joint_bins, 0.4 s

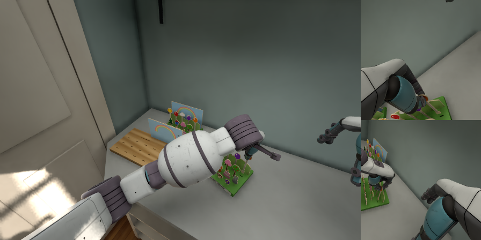R joints 15 90 9 133 67 -67 48, 546 -391 323, 0 0 -100, 100 0 0, 119, tips 21 -14 152, 30 130 154, 6 130 155. L joints 66 9 -58 105 20 -83 37, 666 -207 167, 10 -6 -99, -86 49 -12, 0, tips 21 -50 153, 25 -68 154, 9 -55 79. Torso joints 503. Base. Head 7 37. Camera 187 11 685, 79 10 -61, 13 -99 0

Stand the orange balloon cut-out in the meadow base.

128 128 128 128 128 128 128 255 128 128 128 128 128 128 128 128 128 124 129 125 126 122 131 129 0 128 128 128 128 128 128 128 128 128 128 128 128 128 128 128
